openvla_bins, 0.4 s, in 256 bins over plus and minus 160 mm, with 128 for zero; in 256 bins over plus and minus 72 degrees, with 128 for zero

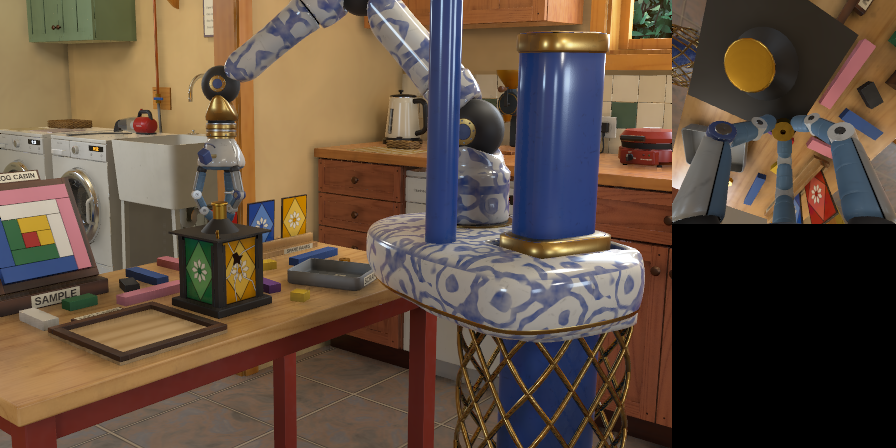R -223 -18 1589, 0 100 9, -74 -7 67, 20, tips 0 -19 145, 15 9 145, -15 10 145. Base. Camera 441, 0 -98 -19

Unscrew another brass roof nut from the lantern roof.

128 128 128 128 41 120 9 128 128 128 127 128 127 128 128 128 128 128 128
